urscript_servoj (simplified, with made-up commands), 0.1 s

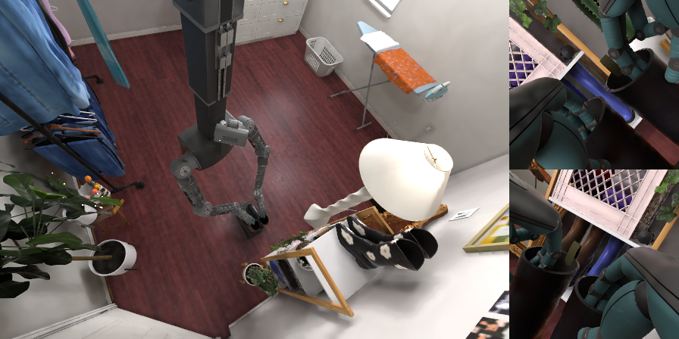R joints 39 9 -108 55 -38 -46 136, 497 12 373, 35 22 -91, 92 8 38, 22, tips 15 29 124, 23 66 125, 6 66 125, -10 41 64. L joints 27 25 -80 60 -63 -25 110, 522 120 367, 41 -1 -91, -80 47 -36, 24, tips 15 -27 124, 23 -66 125, 6 -66 126, -10 -41 65. Torso joints 155. Base. Camera 559 -451 2167, -19 41 -89, 69 70 17
right: servoj([0.6730, 0.1601, -1.8891, 0.9588, -0.6614, -0.8059, 2.3815])
right: rq_move(196)
right: set_thumb([0.015, 0.029, 0.124])
right: set_index([0.023, 0.066, 0.125])
right: set_middle([0.006, 0.066, 0.125])
right: set_ring([-0.010, 0.041, 0.064])
left: servoj([0.4692, 0.4367, -1.3967, 1.0516, -1.0945, -0.4388, 1.9150])
left: rq_move(191)
left: set_thumb([0.015, -0.027, 0.124])
left: set_index([0.023, -0.066, 0.125])
left: set_middle([0.006, -0.066, 0.126])
left: set_ring([-0.010, -0.041, 0.065])
set_torso([0.155])
set_base([0.000, 0.000, 0.0000])

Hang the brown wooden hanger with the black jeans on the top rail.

right: servoj([0.7158, 0.2550, -1.8660, 1.1688, -0.5901, -0.8874, 2.2708])
right: rq_move(180)
right: set_thumb([0.015, 0.025, 0.124])
right: set_index([0.023, 0.069, 0.125])
right: set_middle([0.006, 0.069, 0.125])
right: set_ring([-0.010, 0.040, 0.065])
left: servoj([0.4823, 0.5052, -1.3978, 1.1881, -0.9361, -0.4641, 1.7599])
left: rq_move(183)
left: set_thumb([0.015, -0.026, 0.124])
left: set_index([0.023, -0.068, 0.125])
left: set_middle([0.006, -0.068, 0.126])
left: set_ring([-0.009, -0.041, 0.066])
set_base([0.000, 0.000, 0.0002])
